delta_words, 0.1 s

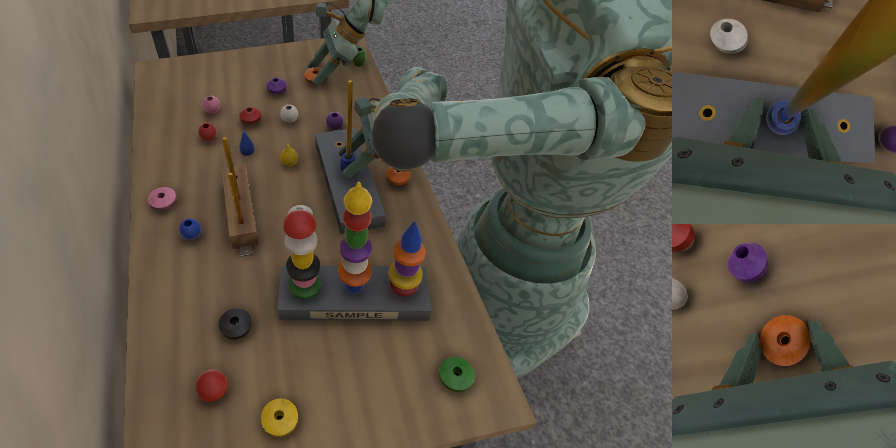R -52 804 1133, -62 77 -14, -22 0 98, 55. L 22 763 772, -64 77 -8, -12 0 99, 45. Base. Camera 826, 0 78 62, 100 0 0

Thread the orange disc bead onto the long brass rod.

R right 3 up 20 near 14 tipaway 0 close 3 L right 8 up 12 away 1 cw 4 B500500500
